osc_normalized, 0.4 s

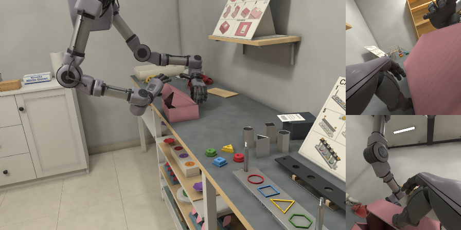R 278 -16 968, 58 75 -33, 29 18 94, 63, tips 15 9 124, 24 86 126, 5 87 125, -14 86 122, -36 87 109. L 452 14 858, -25 -36 -90, -11 93 -34, 57, tips 15 -11 124, 24 -83 125, 5 -83 125, -14 -83 122, -36 -83 110. Base. Camera 124 -1464 1318, 13 93 -33, 98 -16 -8

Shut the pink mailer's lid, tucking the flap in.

[0.036, -0.004, -0.072, 0.000, 0.000, 0.000, -0.42, 0.000, 0.000, 0.000, 0.000, 0.000, 0.000, 0.000, 0.000, 0.000, 0.000, 0.000, 0.000, 0.000, 0.000, 0.000, 0.000, 0.000, 0.000, 0.000, 0.000, 0.000, -0.18, 0.000, 0.000, 0.000, 0.000, 0.000, 0.000, 0.000, 0.000, 0.000, 0.000, 0.000, 0.000, 0.000, 0.000, 0.000, 0.000, 0.000, 0.000]
